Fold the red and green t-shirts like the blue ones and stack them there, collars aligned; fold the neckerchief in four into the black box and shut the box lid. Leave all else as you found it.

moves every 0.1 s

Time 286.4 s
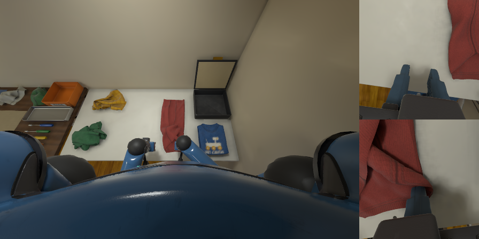C563 R503699298500599514600500500000e562649237 L454681296500597526600501499030e434640205 E500563

R501492500
R500488500
R500484500
R500483500
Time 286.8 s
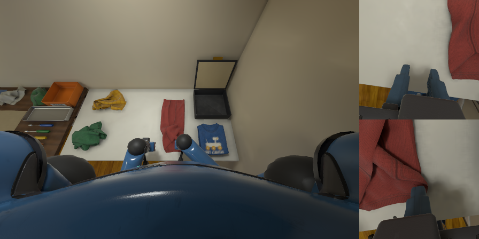C563 R503694298500599514600500500000e562649237 L454681296500597526600501499030e434640205 E500563

R500484500500500499510
R503486500501500499508
R506487501502500500512
R512488501502500500500
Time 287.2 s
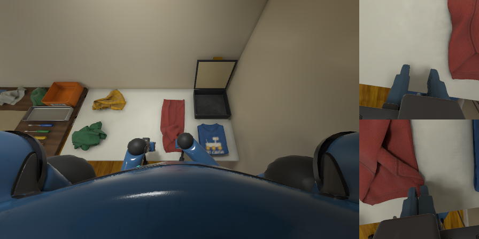C563 R505687298500599516600500500006e562649237 L454681296500597526600500499030e434640205 E500563

R516488500503500500512
R519489500504500500500
R520489500505500500517
R519491501505500500500
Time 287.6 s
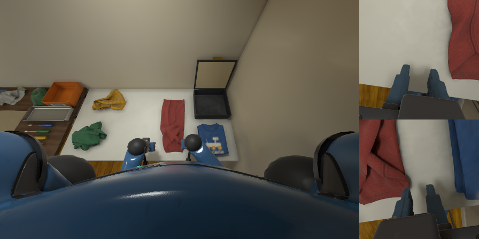C563 R513682298500598522600500500024e567648232 L454681296500597526600501499030e434640205 E500563

R517493501504500500506
R513494500503500499500
R508496500
R504498500501500500500
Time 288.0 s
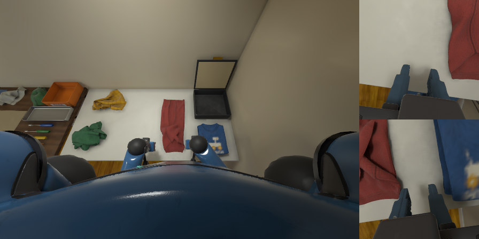C563 R518680299500597525600500500030e570647227 L454681296500597526600501499030e434640205 E500563

hold
hold
hold
L502500501500500500496
L506501503499500500492
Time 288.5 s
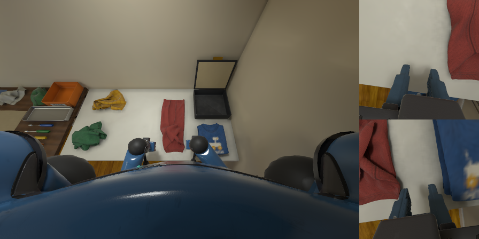C563 R518680299500597526600500500030e570646227 L454681297500597526600501499030e433640206 E500563

L510502506498500500500
L514502509498500500488
L518503510497500500500
L521504511497500500497
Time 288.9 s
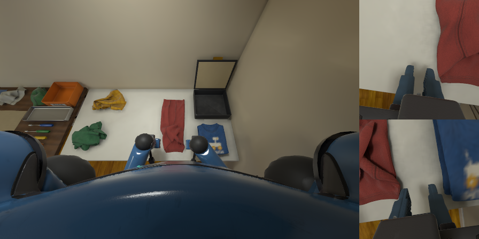C563 R518680299500597526600500500030e570646227 L461683300499598522600501499015e432644214 E500563

L522505512497500499500
L523505512497500499496
L522505512496500500500
L521506512497500500500
